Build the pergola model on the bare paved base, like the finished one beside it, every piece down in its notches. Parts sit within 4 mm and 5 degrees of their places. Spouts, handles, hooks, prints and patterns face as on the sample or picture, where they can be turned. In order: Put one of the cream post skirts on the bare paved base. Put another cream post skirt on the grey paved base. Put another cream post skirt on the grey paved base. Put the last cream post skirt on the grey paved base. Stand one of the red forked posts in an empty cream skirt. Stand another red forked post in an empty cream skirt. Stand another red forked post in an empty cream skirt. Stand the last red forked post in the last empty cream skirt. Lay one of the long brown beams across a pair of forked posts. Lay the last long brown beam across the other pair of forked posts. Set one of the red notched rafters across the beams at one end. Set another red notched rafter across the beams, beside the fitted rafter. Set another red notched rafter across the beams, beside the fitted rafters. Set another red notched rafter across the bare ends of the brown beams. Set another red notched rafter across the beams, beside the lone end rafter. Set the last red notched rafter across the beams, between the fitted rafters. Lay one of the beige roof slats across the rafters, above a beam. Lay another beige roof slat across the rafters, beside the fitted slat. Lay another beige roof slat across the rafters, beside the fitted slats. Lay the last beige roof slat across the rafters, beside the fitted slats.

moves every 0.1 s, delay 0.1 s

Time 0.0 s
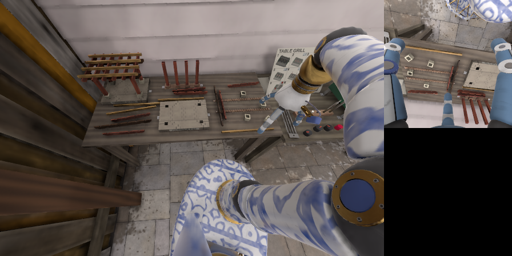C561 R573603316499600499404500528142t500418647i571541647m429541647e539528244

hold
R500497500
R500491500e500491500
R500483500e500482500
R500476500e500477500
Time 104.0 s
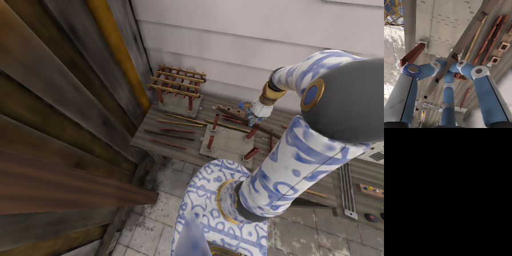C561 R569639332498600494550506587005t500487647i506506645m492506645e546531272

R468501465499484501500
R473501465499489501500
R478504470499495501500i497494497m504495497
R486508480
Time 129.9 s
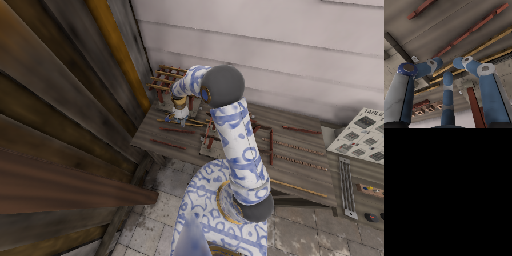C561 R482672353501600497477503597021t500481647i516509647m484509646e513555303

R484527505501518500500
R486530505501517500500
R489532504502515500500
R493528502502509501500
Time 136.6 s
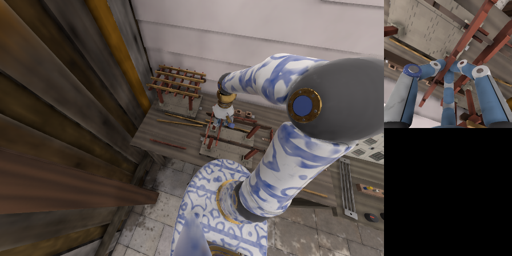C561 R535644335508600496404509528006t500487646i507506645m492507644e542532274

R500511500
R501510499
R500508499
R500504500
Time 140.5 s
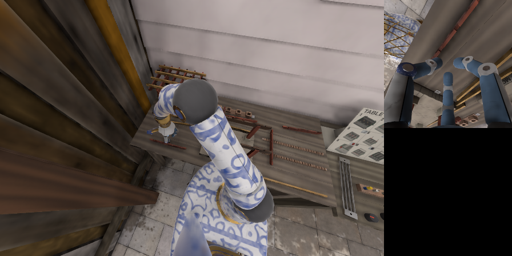C561 R465680332502600498512502599022t500481646i517510646m484510646e499557294

R491526497501505500500
R497516499
R500507500
hold
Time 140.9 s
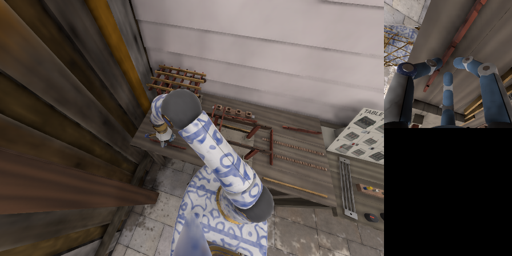C561 R459692330501600499525500597022t500481646i517510646m484510646e492565295

hold
hold
R500508500500501500500t500496500i503502500m496502500
R500516500
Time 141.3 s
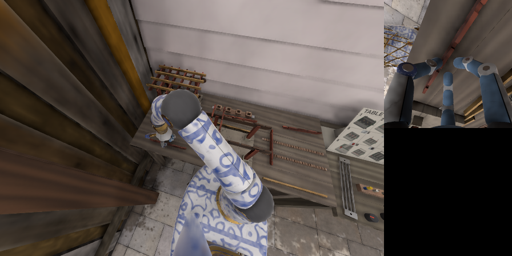C561 R459693330501600500524500597023t500481646i517510646m484510646e491565295

R499520500
R500517500
R500510499
R500504500
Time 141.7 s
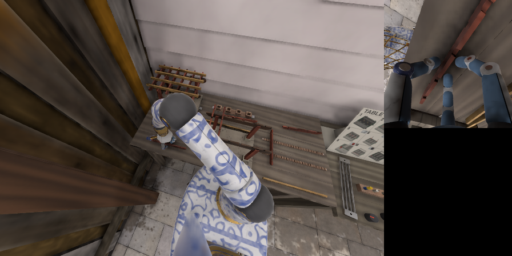C561 R459700330501600499525500597030t500477646i520511646m480512646e489570297

R500500500
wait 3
Rt500504500i497498500m504498500
hold
Rt500504500i497498500m504497500
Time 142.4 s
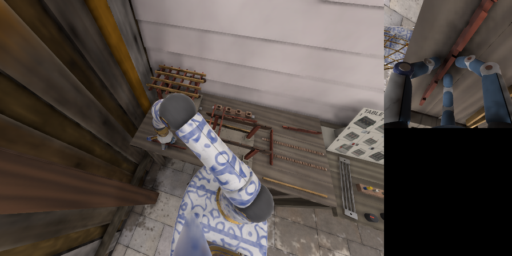C561 R459701330501600500525500597030t500477646i520512646m480512646e489570298

Rt500504500i496498500m504497500
Rt500504500i496498500m504497500
Rt500504500i496498500m504498500
Rt500504500i496498500m505498500
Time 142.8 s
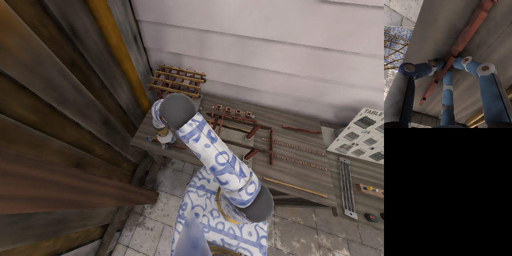C561 R459701330501600500525500597018t500483646i515509646m485508647e489570298

Rt500504500i496498500m505498500
Rt500499500i496497500m505497500
Rt500499500i496497500m500499500
Ri496497500
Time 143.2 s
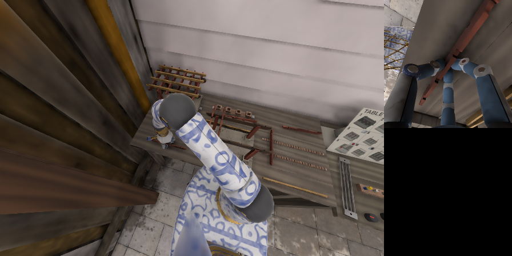C561 R459701330501600500525500597011t500486647i511507647m490507647e489570298

Ri495497500m498500499
Ri495496500
Rt500502499i498498498m503498499
Rt500506498i495496496m507496497
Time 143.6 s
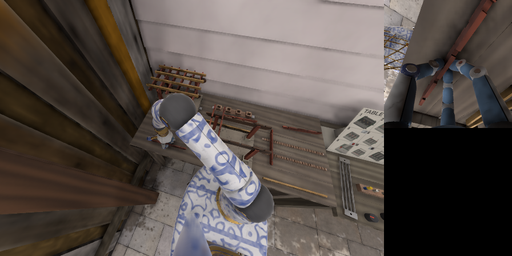C561 R459701330501600500525500597009t500484647i508505648m489506647e489570298

Rt500508496i492495494m510494495
R500495500i493495495m507495496
R500487500
R500475500500499500500t500507497i493494495m507496496
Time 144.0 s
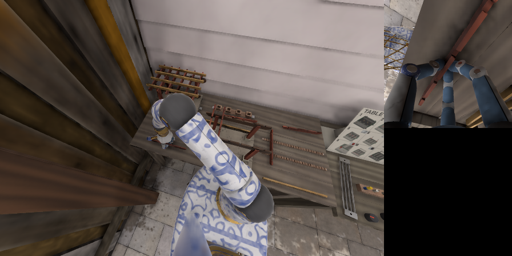C561 R459700330501600500525500597005t500485646i506505646m493505645e489570297

R501464500499497500500
R502454500499493500500
R503448501499487500500
R504445501499483500500
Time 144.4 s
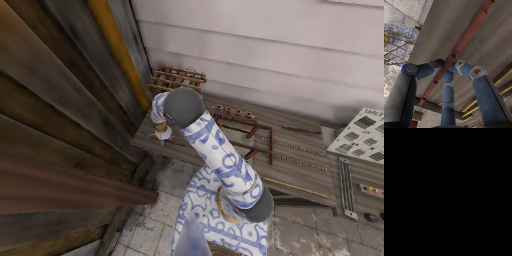C561 R459686330501600499520501598005t500485646i506505646m493505645e494561294

R506445501499482500500
R509446501499481500500
R512446502498480500500
R516448503498481499500
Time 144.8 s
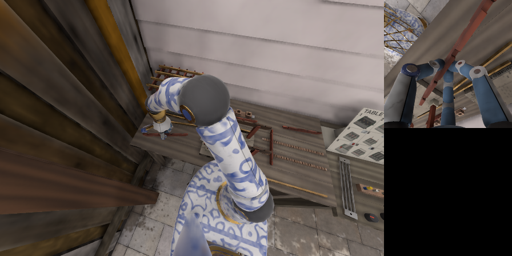C561 R461664331500600499495501600004t500485646i506505646m493505645e506548288

R520449504499481499500
R526454505499480500500
R534459506498480500500
R541467508498481499500
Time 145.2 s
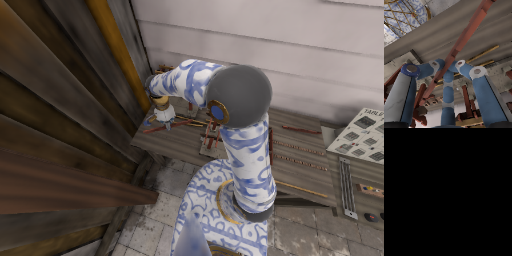C561 R470642332501600497467503594004t500485646i506505646m493505645e517539282

R547476509499481499500
R551484510499481499500
R553489510499481498500
R553494510499481498500
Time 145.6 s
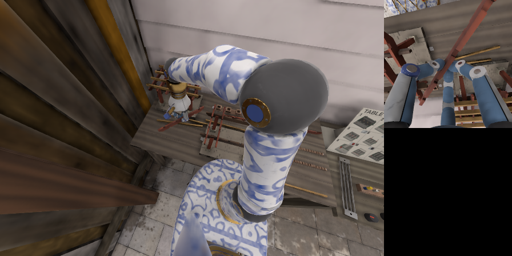C561 R488632336502600496442504581004t500485646i506505646m493505645e528534277

R552500510499480498500
R552508509499480499500
R551517506499481498500
R550518500499481498500
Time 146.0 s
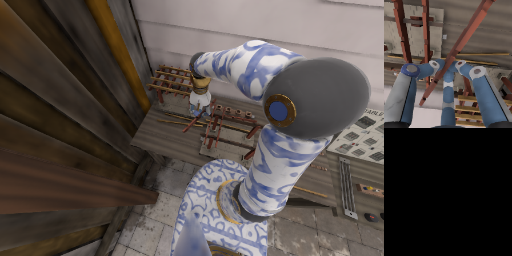C561 R510631340504600495422506562004t500485646i506505646m493505645e535533275

R550514492499480498500
R551507486500482499500
R550503481500485499500
R544504481500489499500
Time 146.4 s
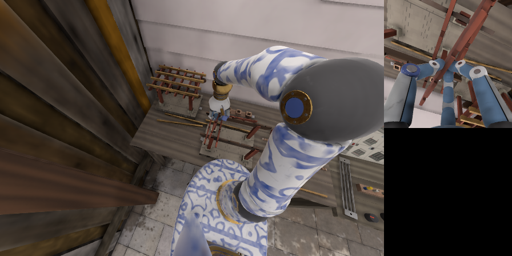C561 R532637338506600496408508538004t500485646i506505646m493505645e540532273

R536510484500494499500
R524514489
R513515495499499499500
R505512498
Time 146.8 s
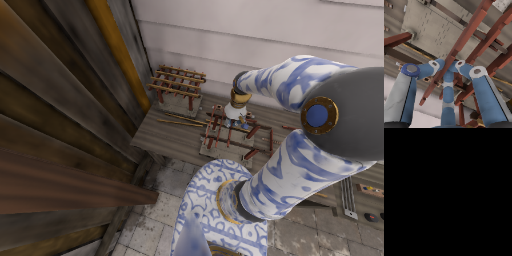C561 R547641331507600496404508528004t500485646i506505646m493505645e543530268

R501506500500500499500
hold
hold
R499503500502501501500
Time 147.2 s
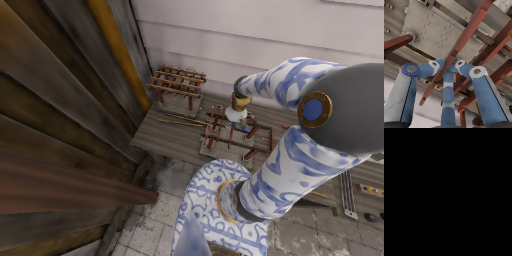C561 R548644331508600496404509528004t500485646i506505646m493505645e543531270

R499506499503501502500
R499508499
R499509500
R500509501
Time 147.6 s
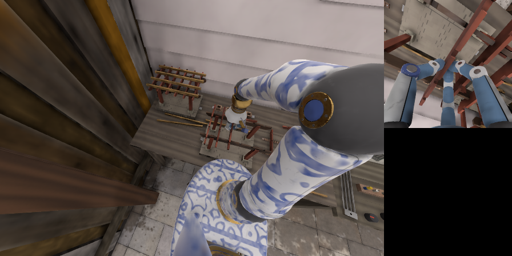C561 R548647331506600499404506529004t500485646i506505646m493505645e544531270

R500507500
R500504499
hold
R500500500
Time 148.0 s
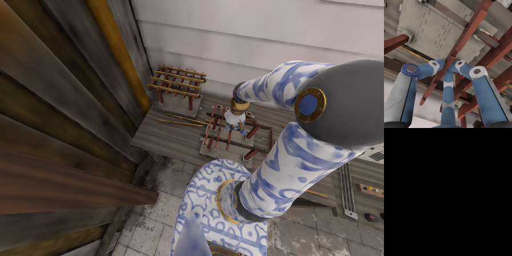C561 R548650331506600499404506529004t500485646i506505646m493505645e544531272

hold
Rt500505498i495496497m505497498
Rt500502499i498499499m502499499
Rt500499500i501500500m499500500
Rt500499500i501501500m499501500
Rt500498500i502501500m498501500
Rt500498500i502501500m498501500
Rt500495500i506503500m494503500
Rt500496500i508504500m493503501
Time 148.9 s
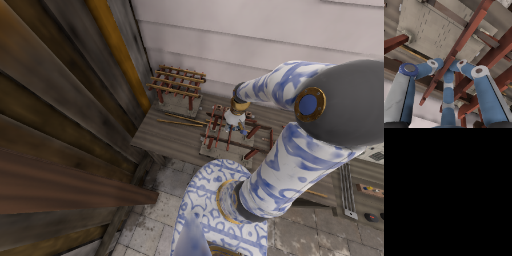C561 R548650331506600499404506529010t500482647i508506646m491507646e544531272

Rt500499500i507503500
Rt500502500
R500498500t500502500m498501500
R501491500
